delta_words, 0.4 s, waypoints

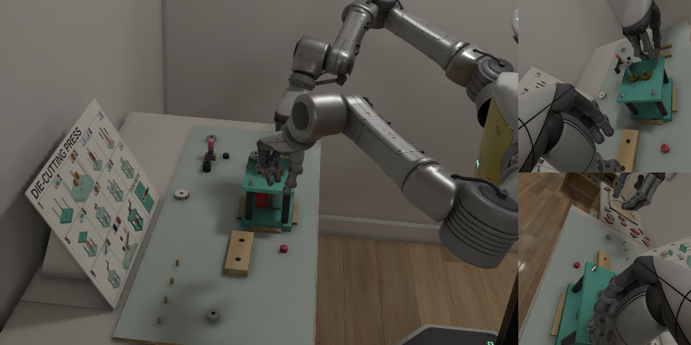R 123 797 1452, -1 100 0, -43 -1 -90, 20, tips 16 32 134, 25 68 136, 6 69 135, -11 46 60. L 82 726 1176, 0 100 0, 57 0 -82, 29, tips 15 -28 134, 25 -74 135, 7 -73 135, -11 -43 71. Base. Camera 958, 3 51 86, 100 -5 0

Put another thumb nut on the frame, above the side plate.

R left 1 down 10 tipright 1 close 15t501514497i499492498m500494497r500499500 L right 0 open 1t500500500i500500500m500500500r500500501 B500500500
